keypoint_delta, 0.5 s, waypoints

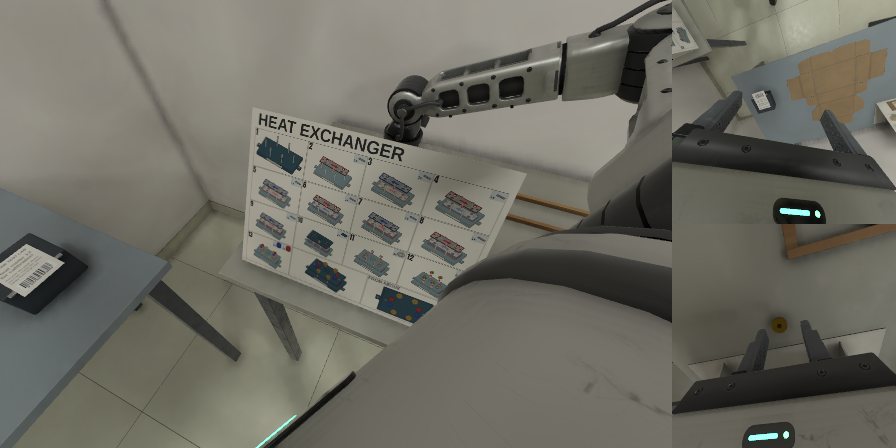R 124 444 442, 1 100 0, 92 -1 -39, 46. L -516 -23 8, 0 100 0, -81 0 -59, 110. Base. Head -36 52. Camera 1330, 0 79 61, 100 0 0

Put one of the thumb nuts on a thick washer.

R487551494499499502498499500 L500500500 B500500500
